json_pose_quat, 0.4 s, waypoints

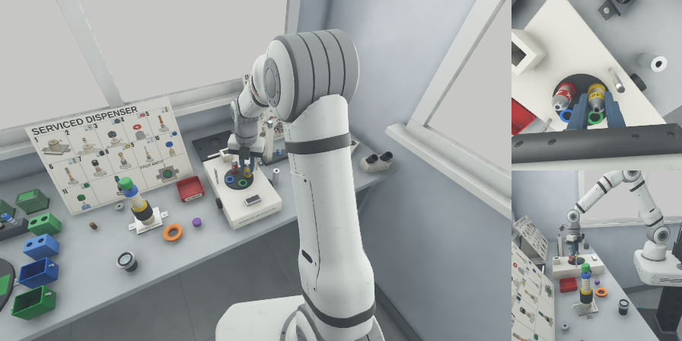R 572 105 952, 0 0 -100, -28 -96 0, 22. Base. Camera 4 141 1525, 69 -8 -72, -11 -99 0
{"arm": {"position": [0.572, 0.105, 0.952], "rotation": [0.000, -0.990, 0.143, 0.002], "gripper": 0.022}, "base": [0.000, 0.000, 0.000]}

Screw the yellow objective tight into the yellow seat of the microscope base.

{"arm": {"position": [0.572, 0.105, 0.951], "rotation": [-0.004, -0.801, 0.599, 0.001], "gripper": 0.016}}
